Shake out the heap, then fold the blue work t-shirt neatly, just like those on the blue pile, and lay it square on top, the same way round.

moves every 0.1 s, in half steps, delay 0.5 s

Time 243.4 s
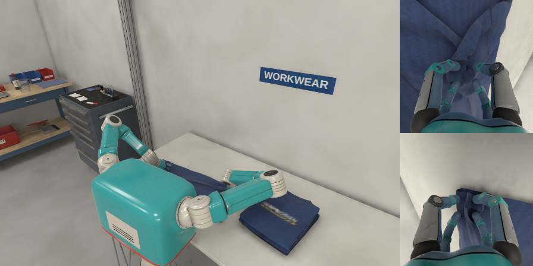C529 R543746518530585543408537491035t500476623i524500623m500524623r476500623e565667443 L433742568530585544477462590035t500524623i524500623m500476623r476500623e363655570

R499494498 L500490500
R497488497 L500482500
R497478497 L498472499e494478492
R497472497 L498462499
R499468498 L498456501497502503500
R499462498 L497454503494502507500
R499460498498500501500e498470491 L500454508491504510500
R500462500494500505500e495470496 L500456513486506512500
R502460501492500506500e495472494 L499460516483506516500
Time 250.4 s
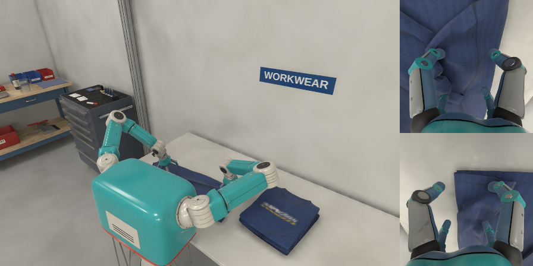C529 R537745524518595525404522485100t500444624i557500623m500557623r444500623e561664453 L438743576517595526481477596100t500557623i556500623m500444623r444500623e371648569

R493498488 L490498484
R495498490 L493498489
L494498492
hold
hold
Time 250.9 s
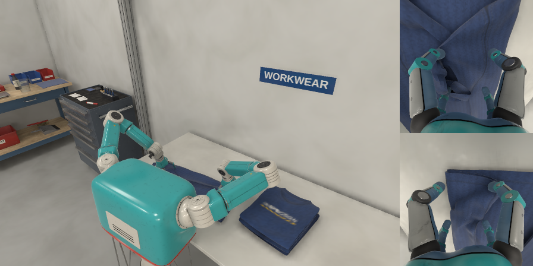C529 R533745519518595525404522485100t500444624i557500623m500557623r444500623e561662452 L433743569517595526481478596100t500557623i556500623m500444623r444500623e368648569

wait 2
R497492497 L499490498
R497484497 L497482497
R495472494 L493470496
R495462494 L491460495
R495456494 L490454497498500499500
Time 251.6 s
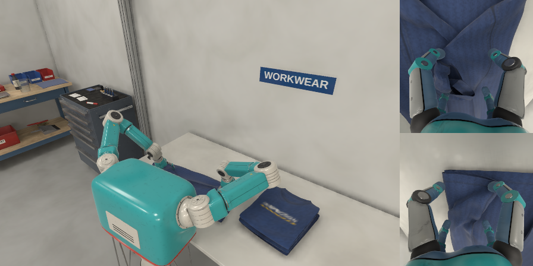C529 R533745518518595525404522486100t500444624i557500623m500557623r444500623e561662451 L432743568517595526481478596100t500557623i556500623m500444623r444500623e367648568

R497452495498500501500 L489450501496500501500e472472481
R504454495495500503500 L485450508492502506500
R511454493494500505500 L481450513491502508500
R518456489494500505500 L476454518489502509500
R523458486493498504500 L471456520489504509500
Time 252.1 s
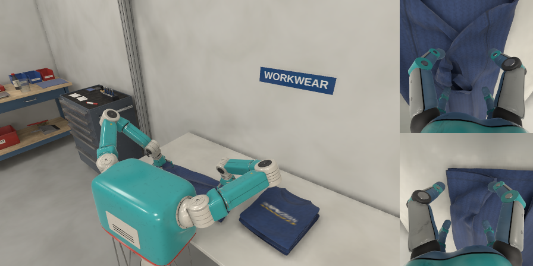C529 R532740517518595525404522485100t500444624i557500623m500557623r444500623e561659450 L431737567517595526481478596100t500557623i556500623m500444623r444500623e364645567

R532460483492500506500 L468458524489504509500
R537462482492500506500 L465460527489504507500
R537468480494500505500 L463466526489502507500
R534474483495500503500 L465472525491502508500
R527482487 L475480520494502505500
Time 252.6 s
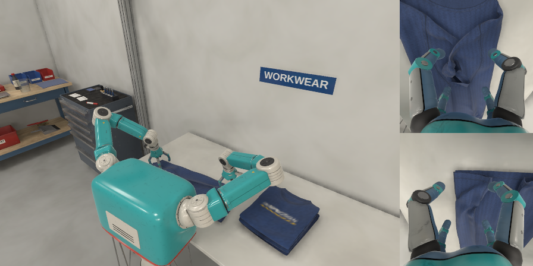C529 R535727515515597521403518485100t500444624i557500623m500557623r444500623e562653445 L426724570512598517484485597100t500557623i556500623m500444623r444500623e355639562

R519488493498500501500 L483488514497500503500
R507492496
hold
R499498498
hold
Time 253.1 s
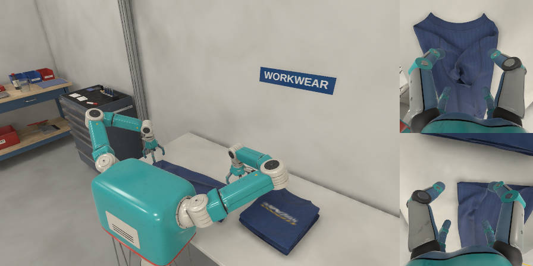C529 R544719511510598515402513483100t500444624i557500623m500557623r444500623e564650437 L417715577506599508487493599100t500557623i556500623m500444623r444500623e347639558

Lt500495500i497500500m500504500r504500500
R496498505 L504498499t500488500i489500500m500511500r512500500
R489498516 L513498500i489500500m500511500r512500500
R481498530501500498500e488494534 L523500501502498499500t500492500i496500500m500504500r505500500
R475498542502500499500 L534502500505494497500i496500500m500504500r504500500e533486508
R465500554502500499500 L544504499505492497500t500505500i494500500m500506500r506500500
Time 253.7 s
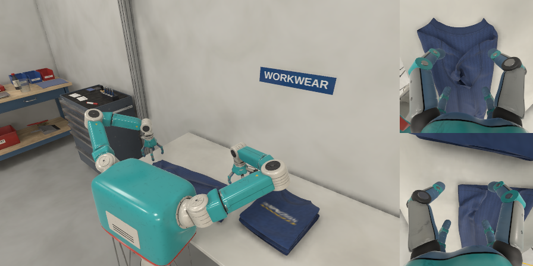C529 R546718510510599514402512483100t500444624i557500623m500557623r444500623e564650435 L415715578505600507487494599099t500557623i556500623m500444623r444500623e345640558

R462502564503500497500 L554506500506492495500t500496499i481500497m500519497r519500497
R459504567505500497500 L554510502506492495500t500497500i497500500m500503500r503500500
R459506567505500497500 L552512501507492496500t500498499i504500500m500496500r495500500
R461508561505500497500 L551514499507490496500t500501500r491500501
R464510556 L546516499506490495500
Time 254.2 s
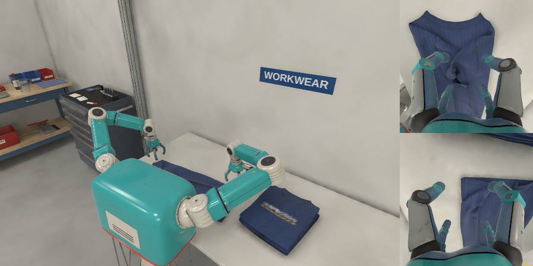C529 R541719518510598515402513483100t500444624i557500623m500557623r444500623e562650442 L421716578506599509484492598077t500544624i546500623m500454623r455500623e350638559

R467512553505500497500e467510548 L542518500506492495500
R471514548e466506542 L537520501507492496500
R473514542505500497500e469512539 L534522500507490496500
R474516536 L530522499507490496500
R478520533505500497500 L525524499507492496500e537502503
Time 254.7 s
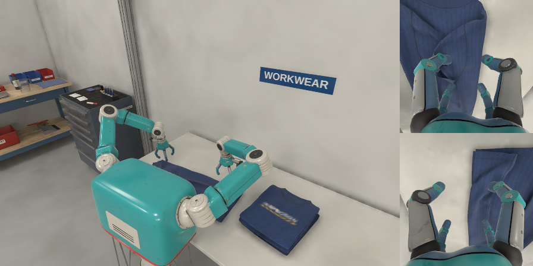C529 R531721535513598518403516484100t500444624i557500623m500557623r444500623e554653460 L436719579508598516476487596073t500544623i543500623m500458623r458500623e365637563

R483520528 L519526499506492495500
R485520521503500497500 L515524498506490495500
R487522517503500497500 L511526497507490496500
R490524512505500497500 L507528498507494496500
R496526507 L502530499505496497500
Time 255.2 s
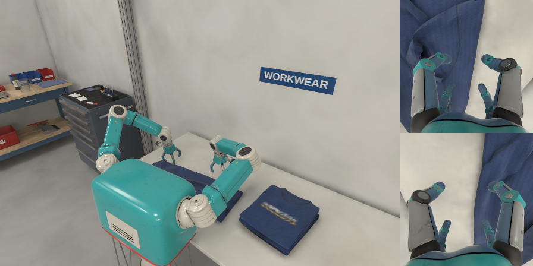C529 R523726548515597521403518484100t500444624i557500623m500557623r444500623e545656471 L446726580510597522467482593074t500544623i544500623m500457623r457500623e376638565

R497532503502500499500 L501532498
R498536499 L498534499500498500500
R499538498 L498532499
R499534498 L499526498
R498526499 L499518498e510508503
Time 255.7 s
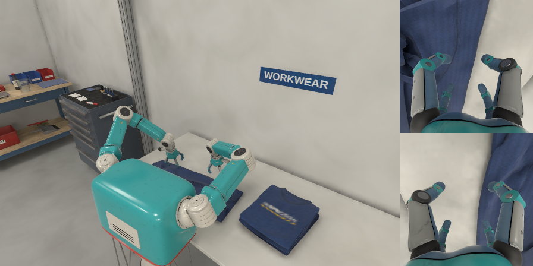C529 R520733553517595524403521485100t500444624i557500623m500557623r444500623e540661477 L449734580511595529460478589074t500544623i544500623m500457623r457500623e384640566

R500512500 L498510499e508502500
R501504498
hold
L501496498
hold
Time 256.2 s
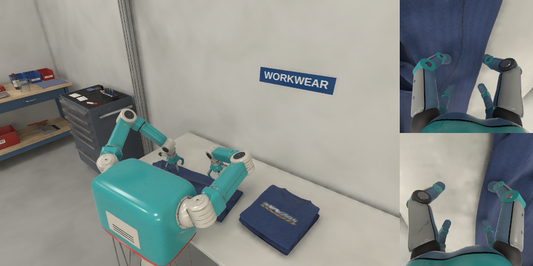C529 R520742553518595525404522485100t500444624i557500623m500557623r444500623e540667478 L449743580511595529458478588074t500544623i544500623m500457623r457500623e387646568

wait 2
R499496498 L497498497
R497496495 L496498493
R494496492 L495498488
R491498489 L494496484
R489498486 L492496479
R488498484e503488497 L489496474
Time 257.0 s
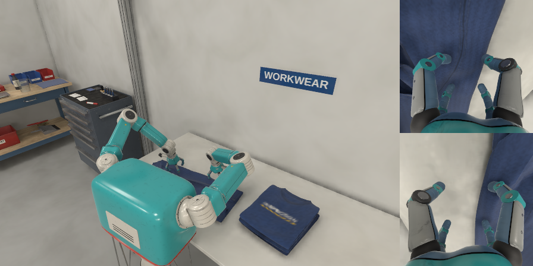C529 R520745554518595525404522485100t500444624i557500623m500557623r444500623e540668478 L449744580511595529458478588074t500544623i544500623m500457623r457500623e388646568

R487498481 L488498471e491508503
R487496481 L488498471e483514507
R485496481 L488498471
R485498481 L490498472501500498500
R487498479 L490496470
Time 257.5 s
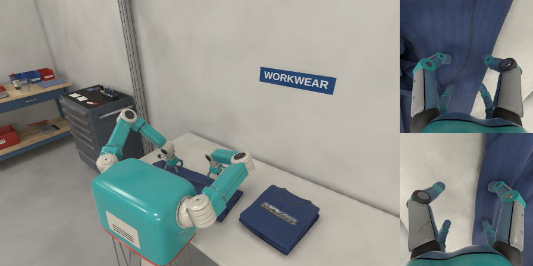C529 R519745552518595525404522485100t500444624i557500623m500557623r444500623e540667478 L448744576511595529458478588074t500544623i544500623m500457623r457500623e388646568

R489498480 L488496471
R487498481 L488496471
R485498481 L488498471
R487498481 L488498469
R487498479 L488498471
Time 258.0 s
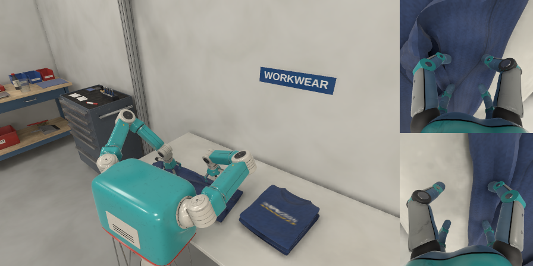C529 R515745546518595525404522485100t500444624i557500623m500557623r444500623e541665477 L445744568512595529458478588074t500544623i544500623m500457623r457500623e385647569

R487496479 L490498472
R487496481 L490498472e494516507
R487498481 L488496469e494518507
R487498481 L488496471e501508502
R487496481 L490496472
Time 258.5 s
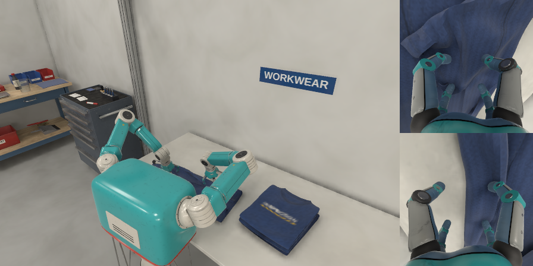C529 R512745542518595525404522485100t500444624i557500623m500557623r444500623e542664476 L442744561512595529458478588074t500544623i544500623m500457623r457500623e385647569

R487498481 L490498472
R490498484 L490498476
R491498487 L493498481
R494498492 L494498486
R495498494 L497498491
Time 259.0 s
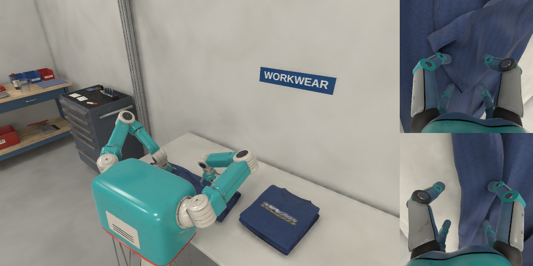C529 R508745537518595526404522485100t500444624i556500623m500557623r444500623e543663475 L439744553512595529458478588074t500544623i544500623m500457623r457500623e384650570

hold
hold
hold
hold
hold
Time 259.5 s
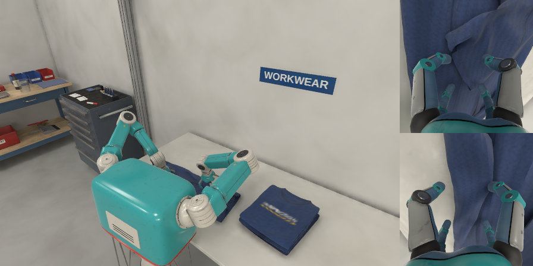C529 R506745534518595526404522485100t500444624i557500623m500557623r444500623e543662474 L437744548512595529458478588074t500544623i544500623m500457623r457500623e386650570

hold
R499494498 L499490498
R499488498 L497482497
R499480498 L495470494
R499472498 L494458492498498501500e487468488
R497464495 L496450493e484460485
R497460495 L495448494498502501500e477462485
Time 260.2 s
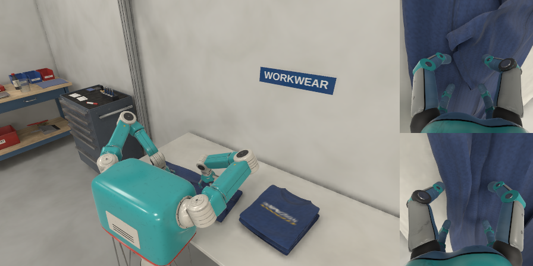C529 R506745534518595525404522485100t500444624i557500623m500557623r444500623e543662474 L437744548512595529458478588074t500544623i544500623m500457623r457500623e386650570

R495460494 L494450500495506503500
R493460494498502501500 L491454508490508505500
R494460492493502504500 L485458514490508505500
R492462493489500507500e498478493 L477458520490508505500
R486462492489498507500 L471460527490510505500
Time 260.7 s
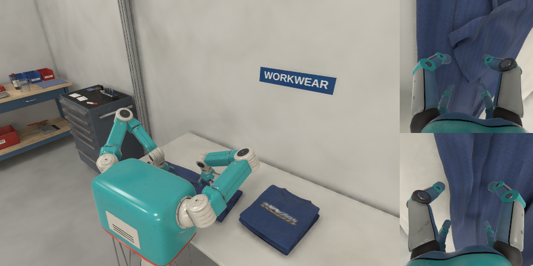C529 R506740533518595525404522485100t500444624i557500623m500557623r444500623e544659473 L436736547511595529458478588074t500544623i544500623m500457623r457500623e383644568

R482462490489500507500 L467462532488510507500
R480464490489500509500 L461464540488508507500
R478466489487500509500 L455468545490508505500
R472466488488500507500 L450472554490510505500
R469466486489500507500 L447476559490510505500e443510481
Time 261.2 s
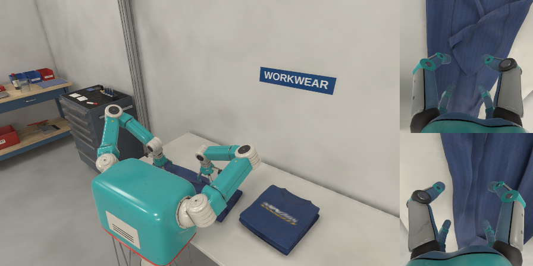C529 R504730532515597521403518485100t500444624i557500623m500557623r444500623e544653471 L433724550509597521465484592074t500544623i544500623m500457623r457500623e370637564

R469470486489500507500 L443482564489510507500
R469472486489500507500 L442484566492510506500
R471476487489500507500 L448490562492508506500
R476480491492500506500 L458492550494506505500
R484488491 L471494533497504503500
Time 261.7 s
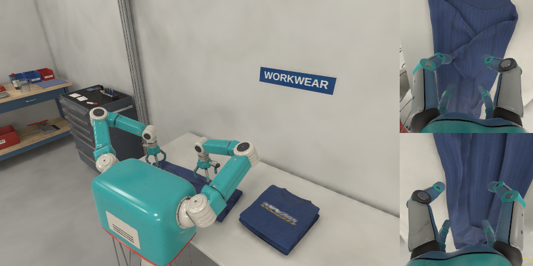C529 R498720529508599510402509484100t500444624i557500623m500557623r444500623e542649471 L422715561505599509474492596074t500544623i544500623m500457623r457500623e351639560

R490492493498500501500 L482496520498502501500
R493494496 L491498510
hold
hold
hold
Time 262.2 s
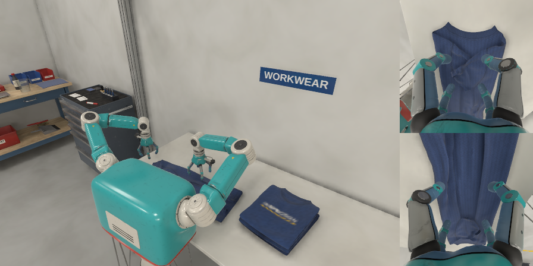C529 R491714526501600501401501483100t500444624i557500623m500557623r444500623e539648473 L408712577501600501481500598074t500544623i544500623m500457623r457500623e340643556

B500500499
B500500492
B499500478
R501498498 L501496498 B498500462
L501496498 B498499449
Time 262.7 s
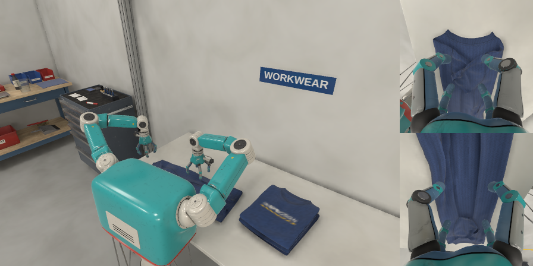C529 R489713525501600500401501483100t500444624i557500623m500557623r444500623e539647473 L406712580500600499482501598074t500544623i544500623m500457623r457500623e339644556

R502498499 B498497439
L504500501 B497496432
B497494429
B498492430
R501498498 B498489435
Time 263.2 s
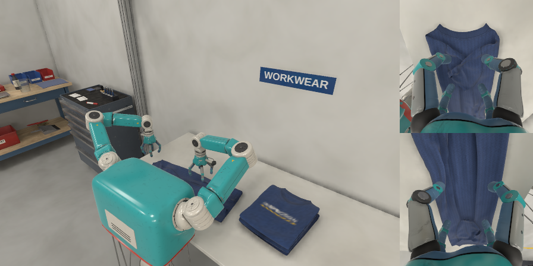C529 R494713520501600500400501491100t500444624i557500623m500557623r444500623e539647467 L415712581500600500490501599074t500544623i544500623m500457623r457500623e345644561

B498487444
B499485455
B499483469
R499498502 L498498499 B500482484
hold
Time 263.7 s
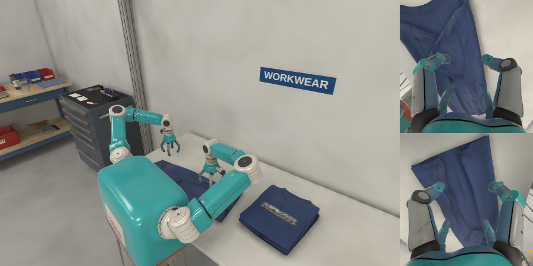C529 R506713504501600500401501513100t500444624i557500623m500557623r444500623e539647441 L443712582500600499512501599074t500544623i544500623m500457623r457500623e373644579

hold
hold
hold
hold
L496496499
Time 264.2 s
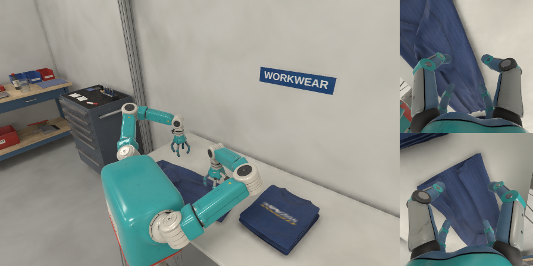C529 R512714494500600500403500526100t500444624i557500623m500557623r444500623e535647427 L459712579500600499525501597074t500544623i544500623m500457623r457500623e389644585

hold
hold
hold
R499496498500498500500t500505500i496500500m500497500r504500500 L506498495500502500500t500497500i497500500m500503500r503500500 B500500500
Rt500513500i488500500m500489500r512500500 L515498492500506500500t500496500i495500500m500505500r505500500
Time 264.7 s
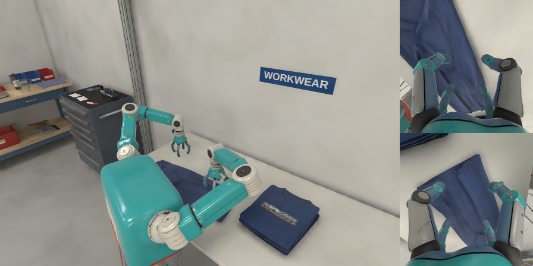C529 R512713493501600500404501527100t500444624i557500623m500557623r444500623e535647426 L460712579500600499526501597074t500544623i544500623m500457623r457500623e389644585

R500496494502494501500i487500500m500488500r513500500 L526498483502512501500t500488498i483500497m500517497r517500497
R505500497502490501500i487500500m500488500r512500500 L541504481501514502500t500497500i496500500m500504500r504500500
R507504496501488502500i495500500m500494500r505500500 L556508475501520502500t500490498i486500497m500513497r513500497
R505502491501486502500t500503500i495500500m500495500r505500500 L564506467501524502500t500503501i506500501m500494501r494500501
R503500489502484501500t500504500m500495500 L568506460502526501500i506500501
